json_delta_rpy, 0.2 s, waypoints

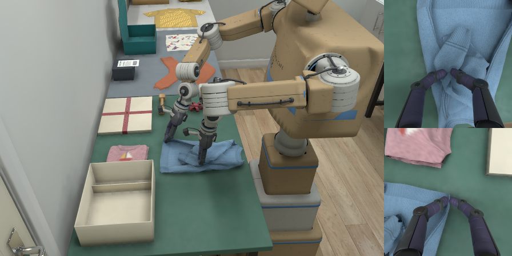R 490 -96 821, 41 15 -90, 13 -99 -11, 0, tips 0 -6 147, 0 10 147. L 354 39 827, 17 -5 -98, -1 -100 5, 7, tips 0 13 146, 0 -11 146. Base. Camera 392 987 1694, -1 -80 -60, -100 2 -1

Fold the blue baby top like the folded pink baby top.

{"right": {"position": {"x": -0.5, "y": 5.7, "z": 4.4}, "rotation": {"roll": 0.1, "pitch": 0.0, "yaw": 0.0}, "thumb": {"thumb_x": 0.0, "thumb_y": 11.0, "thumb_z": -4.0}, "index": {"index_x": 0.0, "index_y": -14.0, "index_z": -5.0}}, "left": {"position": {"x": -0.1, "y": 0.0, "z": 0.0}, "thumb": {"thumb_x": 0.0, "thumb_y": 0.3, "thumb_z": 0.1}, "index": {"index_x": 0.0, "index_y": -0.6, "index_z": 0.2}}, "base": {"forward": -0.1, "left": 0.0, "turn_left": 0.0}}
